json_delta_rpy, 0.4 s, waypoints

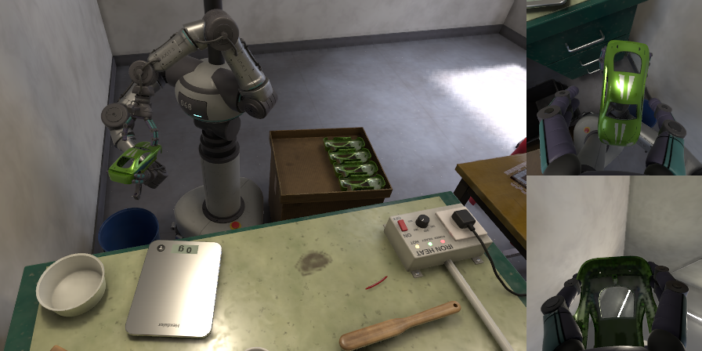R 423 15 813, 70 18 69, -25 97 0, 64, tips 0 -38 96, 8 37 97, -8 38 97. L 339 7 872, 52 18 -83, 29 -96 -2, 74, tips 0 43 96, 8 -42 97, -8 -42 97. Camera 819 663 1491, -62 -35 -70, -52 85 3

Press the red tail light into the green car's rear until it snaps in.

{"right": {"position": {"x": 0.2, "y": 0.1, "z": 0.3}, "rotation": {"roll": -0.1, "pitch": 0.2, "yaw": 0.0}, "grip": 0.59, "thumb": {"thumb_x": 0.0, "thumb_y": 36.8, "thumb_z": -8.4}, "index": {"index_x": 0.0, "index_y": -29.6, "index_z": -4.7}, "middle": {"middle_x": 0.0, "middle_y": -31.3, "middle_z": -3.7}}, "left": {"position": {"x": 53.6, "y": 73.5, "z": -2.3}, "rotation": {"roll": 2.3, "pitch": -4.4, "yaw": 8.7}, "grip": 0.55, "thumb": {"thumb_x": 0.0, "thumb_y": -10.9, "thumb_z": 0.0}, "index": {"index_x": 0.0, "index_y": 18.1, "index_z": 0.0}, "middle": {"middle_x": 0.0, "middle_y": 17.3, "middle_z": 0.0}}}
